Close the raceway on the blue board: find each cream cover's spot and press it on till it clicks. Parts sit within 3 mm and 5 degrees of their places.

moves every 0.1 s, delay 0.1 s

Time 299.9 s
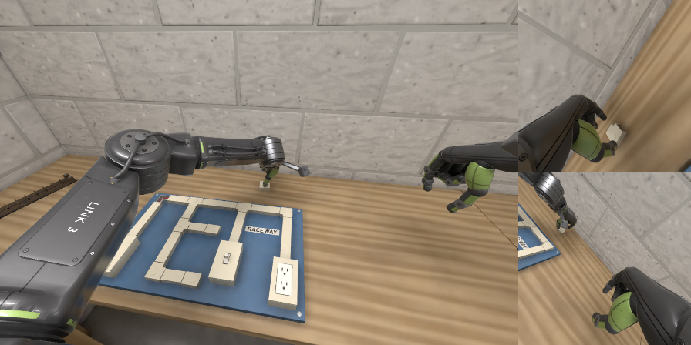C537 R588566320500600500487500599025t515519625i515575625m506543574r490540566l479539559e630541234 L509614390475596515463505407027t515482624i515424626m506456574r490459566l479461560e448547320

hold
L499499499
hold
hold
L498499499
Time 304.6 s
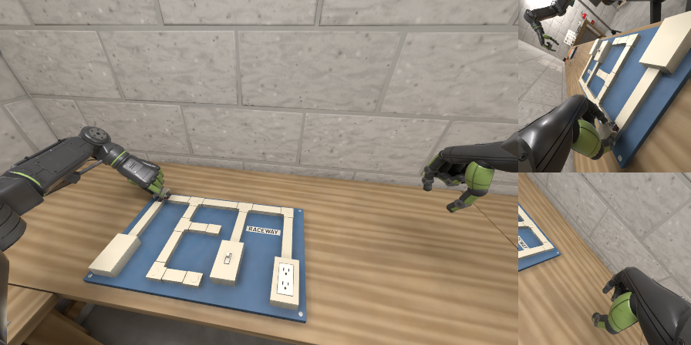C537 R588566320501600500487500599025t515519625i515575625m506543574r490540566l479539559e631541234 L418610369517596524410505542015t515474624i515434625m507455563r490458557l478458551e390561297

L500499499
L500500499499500500500
L501501498497501500500
L502502498497501500500
L501502498
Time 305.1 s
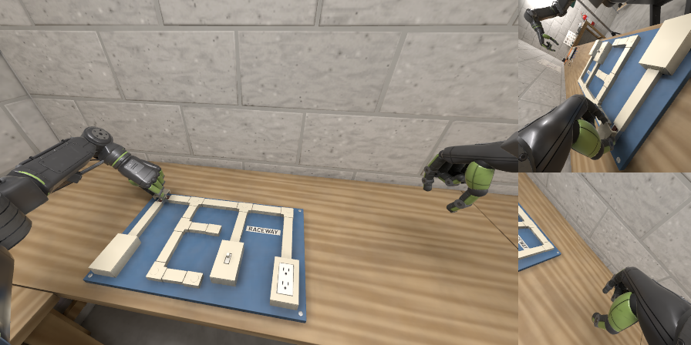C537 R588566320501600500487500599025t515519625i515575625m506543574r490540566l479539559e631541234 L418611368516596521410506543015t515474624i515434625m507455563r490458557l478458551e391561298

L500503498
L500503499
L500503499
L500504499
L500504499
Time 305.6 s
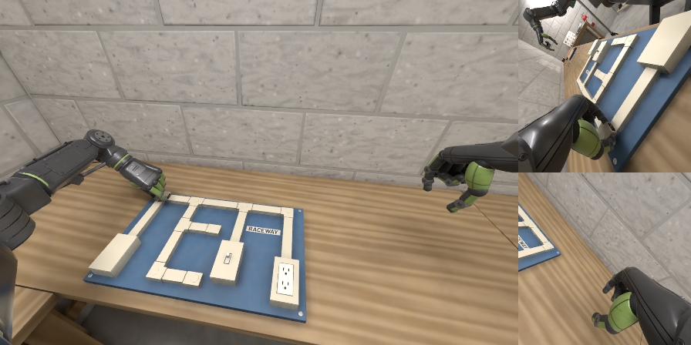C537 R588566320501600500487500599025t515519625i515575625m506543574r490540566l479539559e631541234 L418614368516597520410506543015t515474624i515434625m507455563r490458557l478458551e391562299

hold
hold
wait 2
L501498499
hold
L501498499
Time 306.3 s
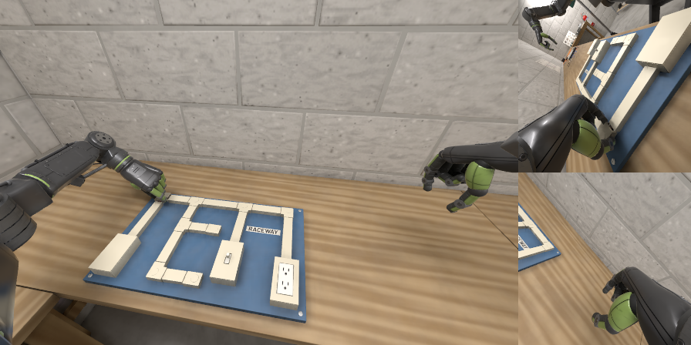C537 R588566320501600500487500599025t515519625i515575625m506543574r490540566l479539559e631541234 L418614368516597520410506543015t515474624i515434625m507455563r490458557l478458551e392563299

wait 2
L500501499t501482495i503518494
L500503499t501483496i503517495
L500503499t500494499i500506499
L500501499500501500500t500501500i499498500
Lt500503500i499496500
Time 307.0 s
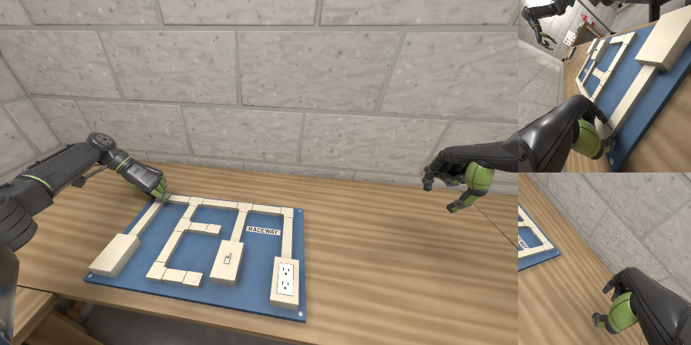C537 R588566320501600500487500599025t515519625i515575625m506543574r490540566l479539559e631541234 L418616368516597520410506543015t515475624i516434625m507455563r490458557l478458551e392563299

L501497499t500505500i500495500
L501491499t500506500i500493500m500501505r500501502l500501501
L502486499t500504500m500502507r500502506l501502505
L513489499i500497500m500502508r500500505l500501504e499492499
L524496500m500500506r500501503l500501503
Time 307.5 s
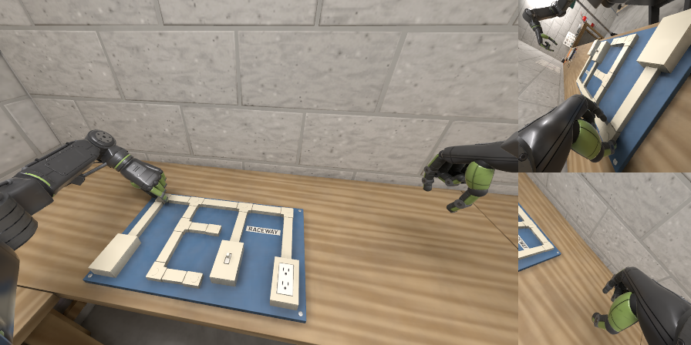C537 R588566320501600500487500599025t515519625i515575625m506543574r490540566l479539559e631541234 L419613368517596520410506543025t515481624i515426625m507457567r490459559l478460553e392562299

L519502500m500499504r500500502l500500502
L508507499r500500502
L501511499r500500502l501500502
L500517499m500500501r500500502
L500517500t501499501r500500502l500500502
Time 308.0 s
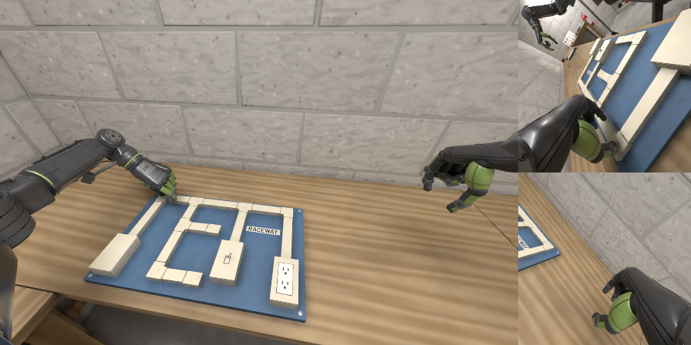C537 R588566320500600501487499599025t515519625i515575625m506543574r490540566l479539559e631541235 L425613369516596521410506543027t514482624i515425625m507456573r490459563l478460557e392562300

L500516501t502498501r500500502
Lt504498501
Ll501501501
L500514501t504498501
L500507501t504497501
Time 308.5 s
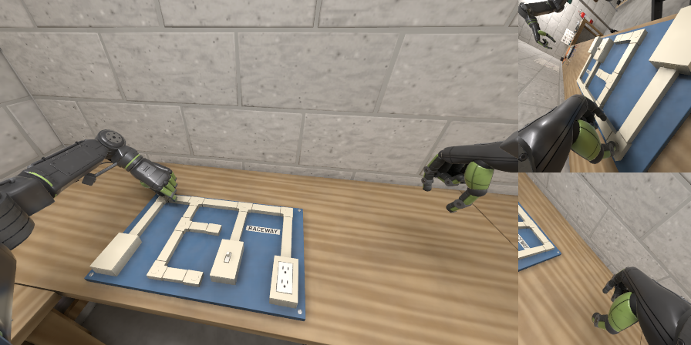C536 R588566320500600501487499599025t515519625i515575625m506543574r490540566l479539559e631541236 L425613369515596523410504543026t513482624i515425625m507456574r490459566l479461560e391562300

L500498501t505497502
L501488501
L501476500498499498500
L501459498499495499500t499501499
L501447499498491501500t498502499
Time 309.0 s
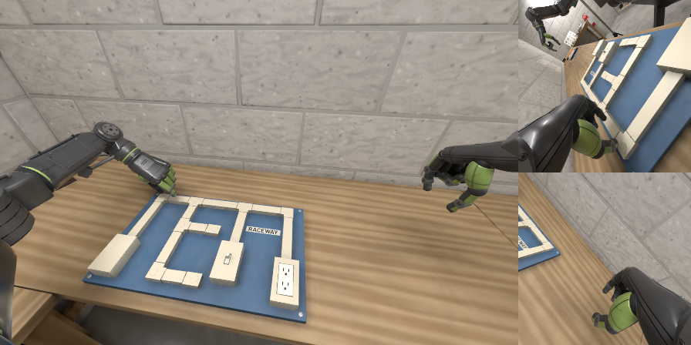C537 R588566320501600500487500599025t515519625i515575625m506543574r490540566l479539559e631541234 L426606369516597520409506542023t518479626i515425625m507456574r490460566l479461560e392560299

L502445501496483502500t497502499e497476498
L504452505494475503500e496477495
L505469507493471502500t499500500e495485494
L505484508492470501500t500506500i500494500
L504495507492469501500t500509500i500490500
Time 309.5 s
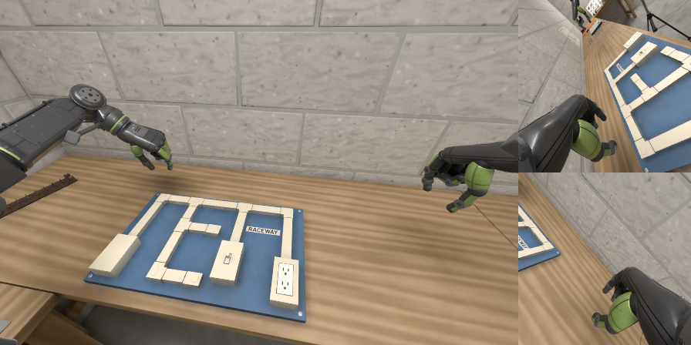C537 R588566320501600500487500599025t515519625i515575625m506543574r490540566l479539559e631541234 L427584371505599514400504503026t515481625i515425625m507456574r490460566l479461560e389550297

L504499507492469500500
L504501506493470499500t500505500
L504503506493473498500i500499500
L502505504495479498500
L501506503497485499500
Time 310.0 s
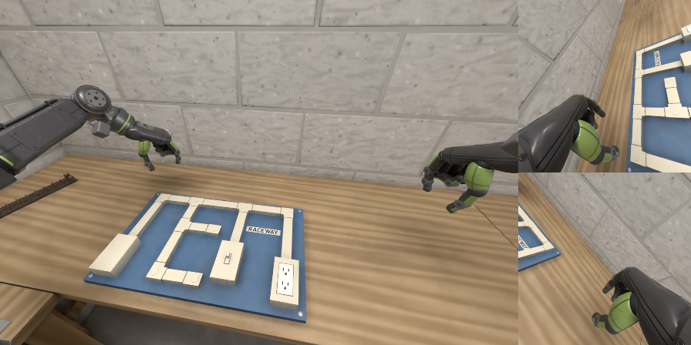C537 R588566320501600500487500599025t515519625i515575625m506543574r490540566l479539559e631541234 L429585375501600501413501451040t515491625i515416625m507456574r490460566l479461560e387549294

L501504501498493499500
hold
L500499499500500500500
hold
hold
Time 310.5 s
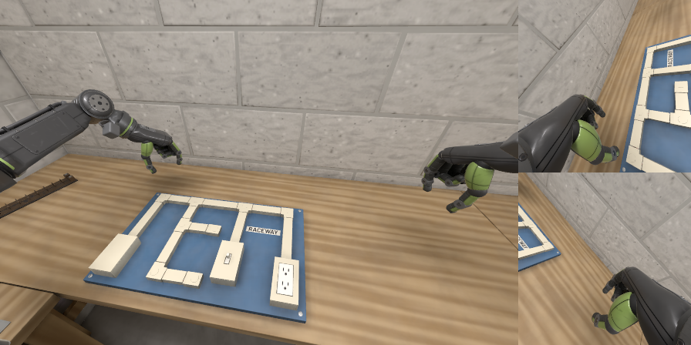C537 R588566320501600500487500599025t515519625i515575625m506543574r490540566l479539559e631541234 L429587376501600499418500443040t515491625i515416625m507456574r490460566l479461560e386550293

hold
hold
hold
hold
hold
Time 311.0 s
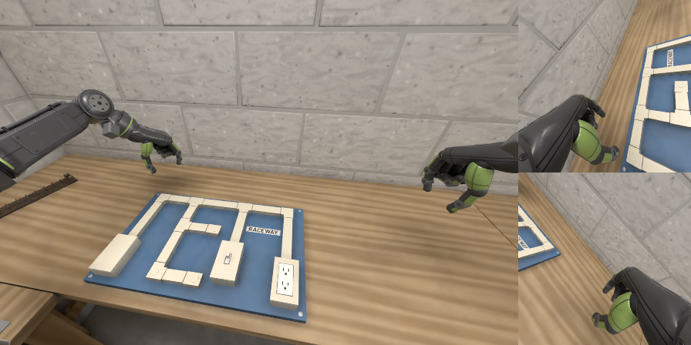C537 R588566320501600500487500599025t515519625i515575625m506543574r490540566l479539559e631541234 L429587376501600499418501443040t515491625i515416625m507456574r490460566l479461560e386550293

done
